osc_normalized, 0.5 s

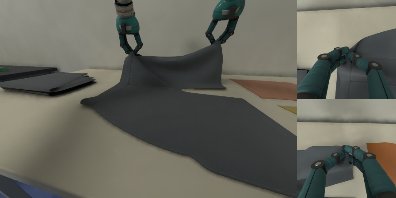R 694 -300 981, 53 -22 -82, -22 -97 11, 0, tips 0 -11 145, 12 4 148, -12 4 146. L 712 76 939, 57 -2 -82, -22 -97 -13, 0, tips 0 10 145, 12 -2 147, -12 -4 146. Base. Head 0 26. Camera 190 0 944, 90 0 -44, 0 -100 0

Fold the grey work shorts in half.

[0.000, 0.000, 0.000, 0.000, 0.000, 0.000, 1.00, 0.000, 0.000, 0.000, 0.000, 0.000, 0.000, 0.000, 0.000, 0.000, 0.000, 0.000, 0.000, 0.000, 0.000, 0.000, 1.00, 0.000, 0.000, 0.000, 0.000, 0.000, 0.000, 0.000, 0.000, 0.000, -0.596, 0.139, 0.002, 0.000, 0.000]
